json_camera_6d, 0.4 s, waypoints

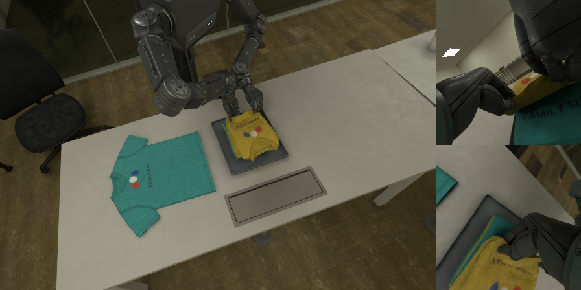R 60 -120 1137, 26 90 36, 0 -37 93, 1, tips 15 27 105, 18 41 105, 3 40 106, -11 39 102, -23 40 92. L 168 -157 1148, 26 90 36, -39 -24 89, 2, tips 7 -29 104, 18 -42 106, 4 -45 108, -12 -41 103, -23 -40 92. Base. Camera 997, -10 -54 -83
{"right": {"position": [0.060, -0.120, 1.137], "rotation": [-0.964, 0.244, 0.101, 0.004, -0.370, 0.929], "gripper": 0.001, "thumb": [0.015, 0.027, 0.105], "index": [0.018, 0.041, 0.105], "middle": [0.003, 0.040, 0.106], "ring": [-0.011, 0.039, 0.102], "little": [-0.023, 0.040, 0.092]}, "left": {"position": [0.168, -0.157, 1.148], "rotation": [-0.882, 0.373, -0.289, -0.393, -0.240, 0.888], "gripper": 0.002, "thumb": [0.007, -0.029, 0.104], "index": [0.018, -0.042, 0.106], "middle": [0.004, -0.045, 0.108], "ring": [-0.012, -0.041, 0.103], "little": [-0.023, -0.040, 0.092]}, "base": [0.000, 0.000, 0.000]}

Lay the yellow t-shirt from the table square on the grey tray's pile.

{"right": {"position": [0.058, -0.123, 1.144], "rotation": [-0.964, 0.244, 0.102, 0.006, -0.366, 0.931], "gripper": 0.000, "thumb": [0.018, 0.065, 0.084], "index": [0.015, 0.020, 0.093], "middle": [0.005, 0.028, 0.099], "ring": [-0.011, 0.039, 0.102], "little": [-0.023, 0.040, 0.092]}, "left": {"position": [0.166, -0.160, 1.154], "rotation": [-0.882, 0.372, -0.290, -0.391, -0.234, 0.890], "gripper": 0.000, "thumb": [0.018, -0.066, 0.084], "index": [0.015, -0.020, 0.094], "middle": [0.004, -0.029, 0.099], "ring": [-0.011, -0.038, 0.102], "little": [-0.023, -0.041, 0.092]}, "base": [0.000, 0.000, 0.000]}
